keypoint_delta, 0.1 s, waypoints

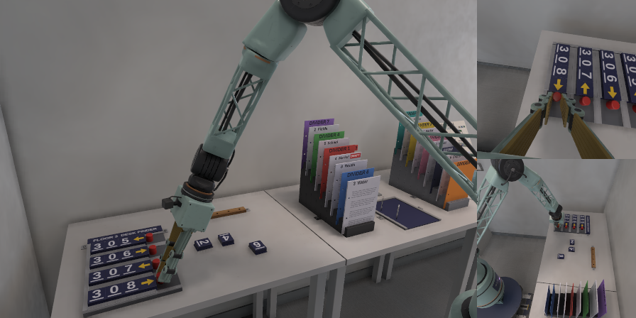R -208 588 760, -39 91 -16, -38 0 92, 22. Base. Camera 639, 0 31 95, 100 0 0

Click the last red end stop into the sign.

R499503500494502520510502480 B500500500
